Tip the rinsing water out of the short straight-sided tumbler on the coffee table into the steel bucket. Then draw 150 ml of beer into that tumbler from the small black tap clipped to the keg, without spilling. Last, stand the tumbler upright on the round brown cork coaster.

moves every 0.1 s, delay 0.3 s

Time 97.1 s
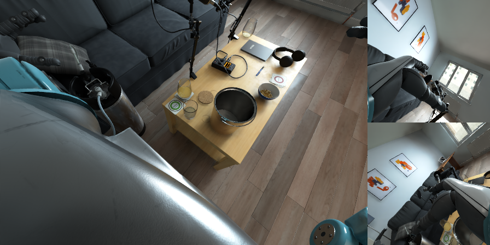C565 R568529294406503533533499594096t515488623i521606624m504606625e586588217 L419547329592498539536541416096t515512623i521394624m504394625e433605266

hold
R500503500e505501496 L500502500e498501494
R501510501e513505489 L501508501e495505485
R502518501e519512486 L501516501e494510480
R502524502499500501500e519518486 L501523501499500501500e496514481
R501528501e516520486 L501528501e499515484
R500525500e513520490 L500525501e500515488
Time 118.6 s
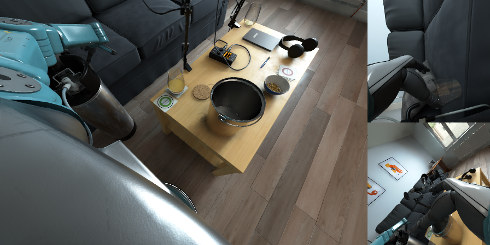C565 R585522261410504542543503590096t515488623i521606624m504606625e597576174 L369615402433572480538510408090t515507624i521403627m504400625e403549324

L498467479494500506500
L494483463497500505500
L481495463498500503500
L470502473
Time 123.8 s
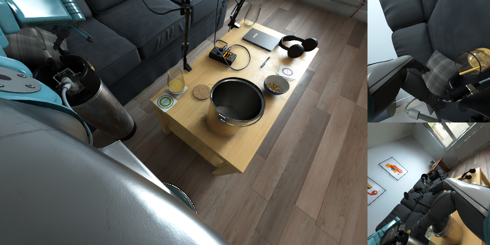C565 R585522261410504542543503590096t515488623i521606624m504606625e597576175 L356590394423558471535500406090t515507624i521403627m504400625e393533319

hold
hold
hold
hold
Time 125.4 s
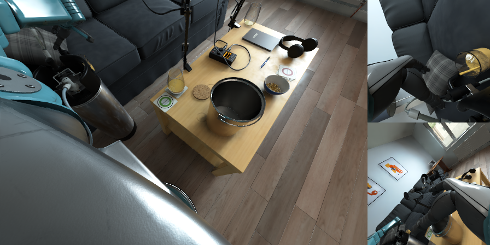C565 R585522261410504542543503590096t515488623i521606624m504606625e597576175 L356590394423558471535500406090t515506624i521403627m504400625e393533319

L502502485t502489501
L501501492t500492501
Lt499499500
Lt497509499
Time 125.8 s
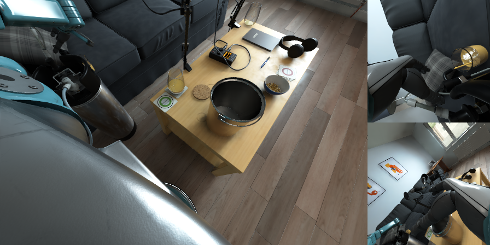C565 R585522261410504542543503590096t515488623i521606624m504606625e597576175 L357590388423558472534500406083t518500626i521403627m504400625e390528315

Lt497512498
Lt498511498
hold
hold
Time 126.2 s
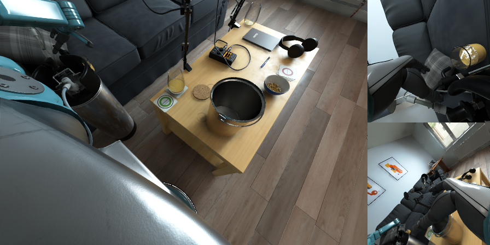C565 R585522261410504542543503590096t515488623i521606624m504606625e597576174 L358590386423558472535500406079t517495627i521403627m504400625e389526314

hold
hold
hold
hold
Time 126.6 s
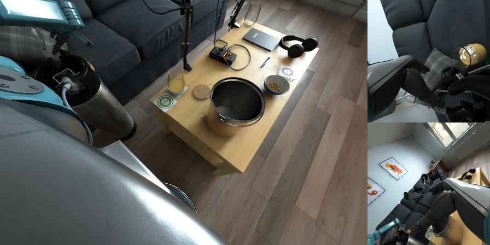C565 R585522261410504542543503590096t515488623i521606624m504606625e597576174 L358590386423558472535500406089t515506625i521403627m504400625e389526314

hold
hold
hold
hold
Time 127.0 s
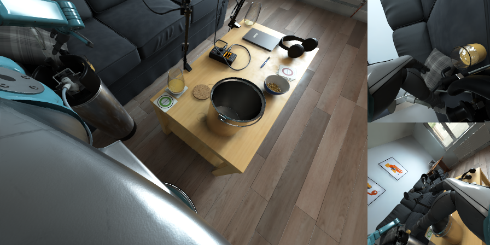C565 R585522261410504542543503590096t515488623i521606624m504606625e597576174 L358590386423558472535500406089t515506625i521403627m504400625e389526314

hold
hold
hold
L507499502t500503500i500495499m500498500
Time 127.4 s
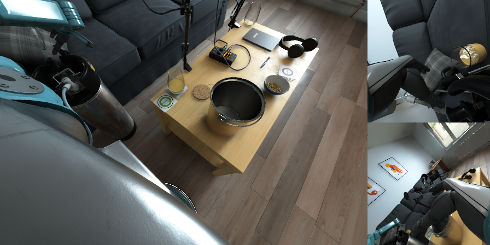C565 R585522261410504542543503590096t515488623i521606624m504606625e597576174 L358590386423558472535500406089t515506625i521403627m504400625e389526314

L515499505
L526498512
L531498520
L523503533501500498500
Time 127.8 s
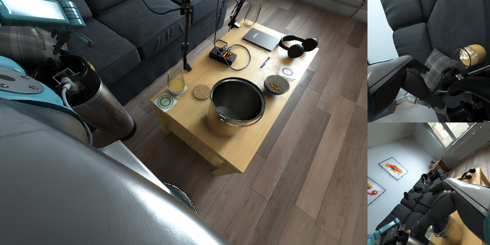C565 R585522261410504542543503590096t515488623i521606624m504606625e597576174 L360590387423558472535500406093t515508624i521401626m504399625e390526315

L511511540503500496500e528533522
L503528528505500494500e523525516
L501542511508500494500
L499552501509500494500
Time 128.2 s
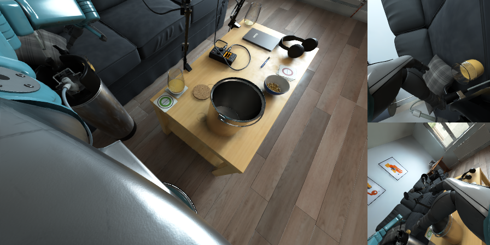C565 R585522261410504542543503590096t515488623i521606624m504606625e597576175 L370591398425560472535500406095t515509624i521398626m504398625e395536320

L497552498509500494500
L489547494508496494500
L481539491505492495500
L479527490503493497500
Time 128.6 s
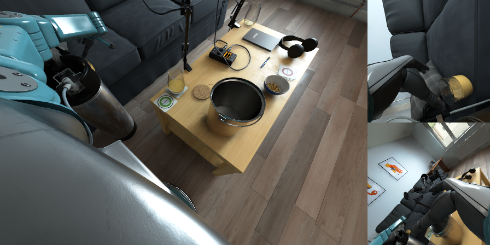C565 R588528259410504543543503590096t515488623i521606624m504606625e600581173 L375615402431569479536507407095t515509624i521398626m504398625e406551324

L481516491501496499500
L485508493
L490505495
L495502497
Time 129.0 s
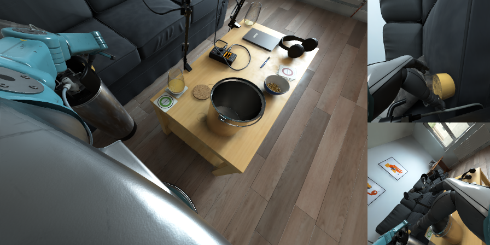C565 R588528259410504543543503590096t515488623i521606624m504606625e600581173 L367630398437574478544511411095t515509624i521398626m504398625e410560323

hold
L500500500
hold
Lt500499500
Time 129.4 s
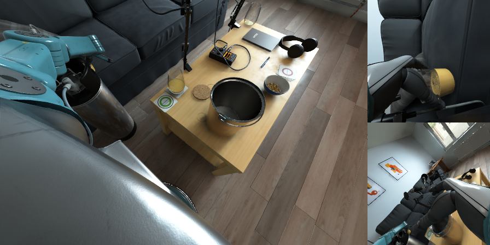C565 R588528259410504543543503590096t515488623i521606624m504606625e600581173 L364632396437574477545511411095t515509624i521398626m504398625e409561323

L500500500t500495500i500504500m500505500
Lt500495500
Lt500495500i500504500m500505500
Lt500495500i500503500m500505500
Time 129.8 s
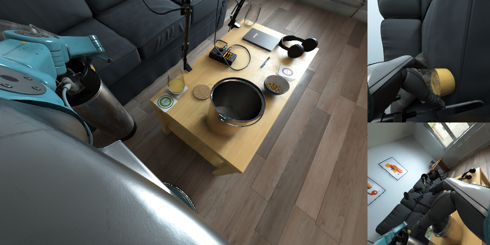C565 R588528259410504543543503590096t515488623i521606624m504606625e600581173 L364632396437574477545511411094t515508624i521399626m504398625e409561323

Lt500495500i500504500m500505500
Lt500495500m500505500
Lt500495500i500503500m500505500
Lt499500500i500503500m500505500
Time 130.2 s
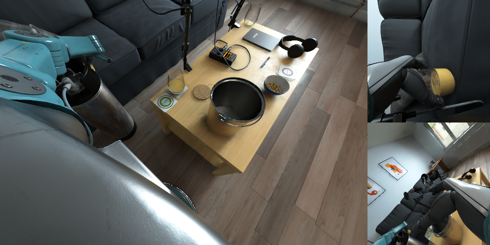C565 R588528259410504543543503590096t515488623i521606624m504606625e600581173 L364632396437574477545511411081t516501624i521404626m504405625e409561323

Lt500501500i500503500m500505500
Li500503500m500505500
Li500503500m500499500
Li500503500m500499500
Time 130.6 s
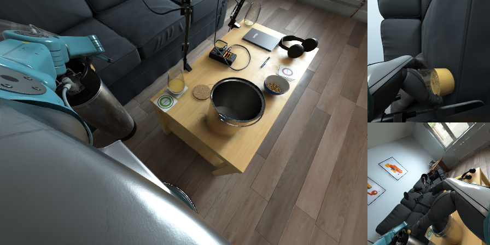C565 R588528259410504543543503590096t515488623i521606624m504606625e600581173 L364632396437574477545511411074t515498624i521408626m504410625e409561323

Lt500499500i500503500
Lt500490501i500504500m500504500
Lt501475500i500513500m500509499
Lt502462496i499522498m500513498
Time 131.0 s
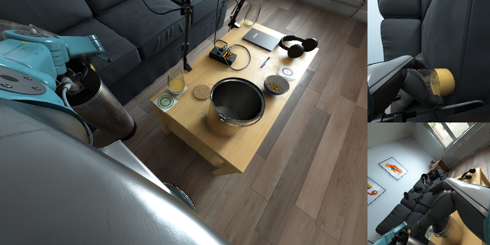C565 R588528259410504543543503590096t515488623i521606624m504606625e600581173 L364632396437574477545511411074t515500624i521411626m504411625e409561323

Lt503461495i499524498m500513498
Lt503461494i499524497m500514498
hold
Li500525497
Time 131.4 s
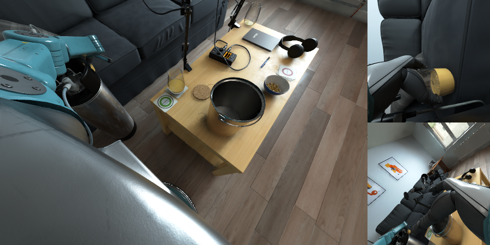C565 R588528259410504543543503590096t515488623i521606624m504606625e600581173 L364632396437574477545511411069t515497625i521412626m504413625e409561323

hold
L502498501
L506496502500502499500
L513491504499504498500
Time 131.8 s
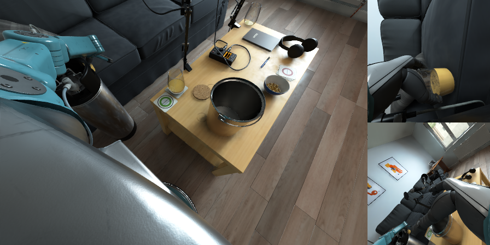C565 R588528259410504543543503590096t515488623i521606624m504606625e600581173 L364632396437574477545511411068t515496625i521412625m504413625e409561323

L519485504497505497500
L529480504496507496500
L538478503496510495500
L542475501496513496500
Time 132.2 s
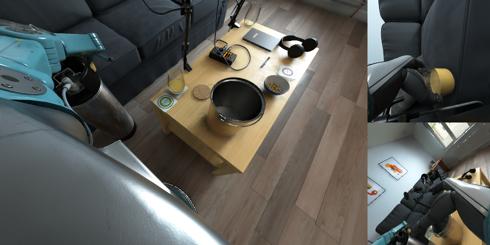C565 R588528259410504543543503590096t515488623i521606624m504606625e600581173 L367629397437575479541509409068t516496625i521412625m504413625e408558322

L547475499496515497500
L550476496498516498500
L551478492499517499500
L551479488499517500500t500462494
